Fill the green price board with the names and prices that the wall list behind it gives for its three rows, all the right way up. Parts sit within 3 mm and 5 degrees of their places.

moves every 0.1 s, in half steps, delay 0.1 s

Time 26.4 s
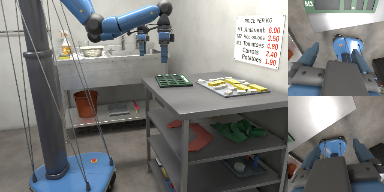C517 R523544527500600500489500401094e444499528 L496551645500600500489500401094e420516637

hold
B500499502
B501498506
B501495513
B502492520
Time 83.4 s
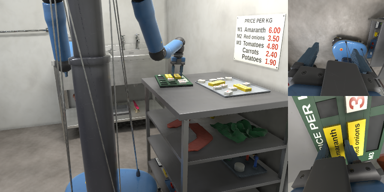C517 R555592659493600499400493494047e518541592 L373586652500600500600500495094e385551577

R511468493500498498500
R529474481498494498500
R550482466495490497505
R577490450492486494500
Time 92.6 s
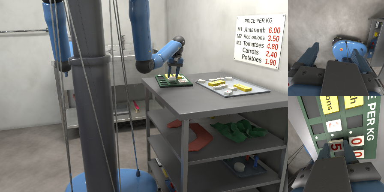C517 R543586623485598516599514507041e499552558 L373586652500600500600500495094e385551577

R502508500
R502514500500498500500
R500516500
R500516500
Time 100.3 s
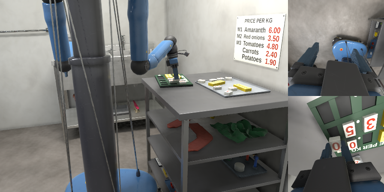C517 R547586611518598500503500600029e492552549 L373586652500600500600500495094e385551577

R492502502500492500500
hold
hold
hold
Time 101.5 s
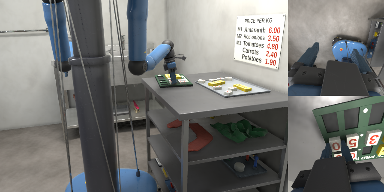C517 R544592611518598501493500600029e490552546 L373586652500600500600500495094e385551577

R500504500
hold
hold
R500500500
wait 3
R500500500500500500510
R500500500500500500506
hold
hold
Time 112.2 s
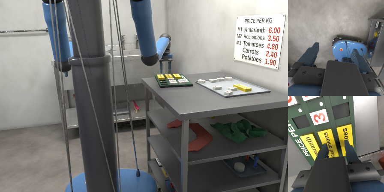C517 R537585654500600499400500500047e507547583 L372586652500600500600500495094e385551577

R621500444496524499500
R618498434496524499500
R612498425494522499500
R608500418494522499500
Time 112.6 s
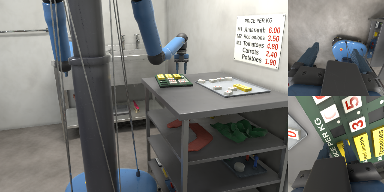C517 R564585641499600495402500518042e516546582 L373586652500600500600500495094e385551577

R605498410494524499500
R597498402494524499500
R589500396496524499500
R583500389496524499500
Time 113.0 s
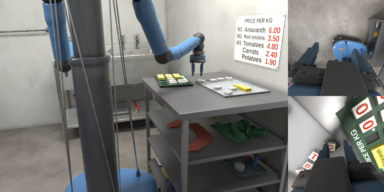C517 R586585621498600492406501535042e525544578 L373586652500600500600500495094e385551577

R576498384494524501500
R567498380495522503500
R559498374495522503500
R550500370495524503500
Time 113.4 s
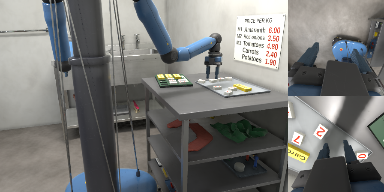C517 R603585595494599489414500552042e533543571 L373586652500600500600500495094e385551577

R543502365497524503500
R533504374497522503500
R522508388496518501500
R512510417496514501500
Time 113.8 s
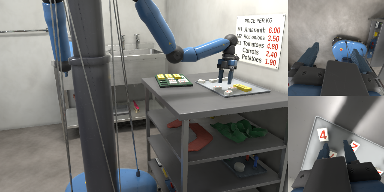C517 R611585566489599488425500566042e539541562 L373586652500600500600500495094e385551577

R503510452
R501506479498502500500
hold
hold
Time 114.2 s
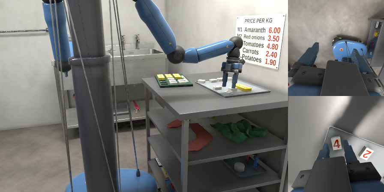C517 R612587556488598488428500570042e541540557 L373586652500600500600500495094e385551577

hold
hold
R500510500
R500520502
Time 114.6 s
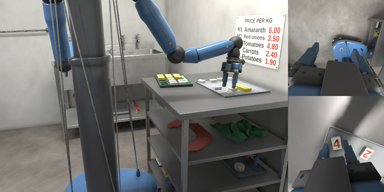C517 R613587557488598487428500570042e541540558 L373586652500600500600500495094e385551577

R500526502
R500526502
R500520500
R500512500500502500478
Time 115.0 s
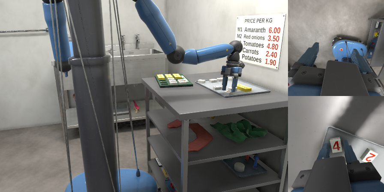C517 R613593557488598487428500570042e540541558 L373586652500600500600500495094e385551577

R500506498
R500502500
hold
R500500500
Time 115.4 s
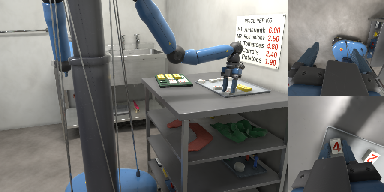C517 R613595557488598487429500570030e540541558 L373586652500600500600500495094e385551577

hold
hold
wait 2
R500490500
R500478500
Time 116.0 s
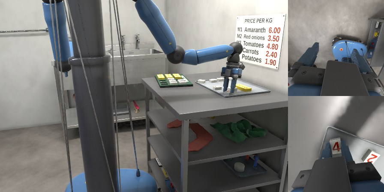C517 R613594557488598487429500570029e540541558 L373586652500600500600500495094e385551577

R498466502500498500500
R497460507500496500500
R492466528502484500500
R484474557502470500500
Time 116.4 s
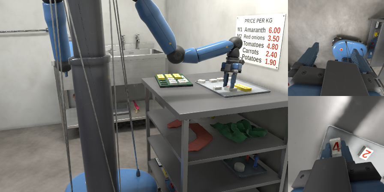C517 R612587558489599487427500568029e541541558 L373586652500600500600500495094e385551577

R470486593502452500500
R458496620502436500500
R443500630502428500500
R432502626502426502500
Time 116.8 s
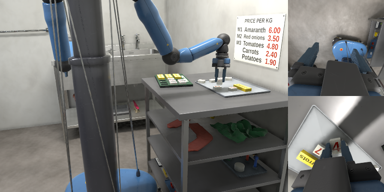C517 R605584580495599485406500533029e534543565 L373586652500600500600500495094e385551577

R422502618502424502500
R417500611502424502500
R409500603502424502500
R402500594502424500500
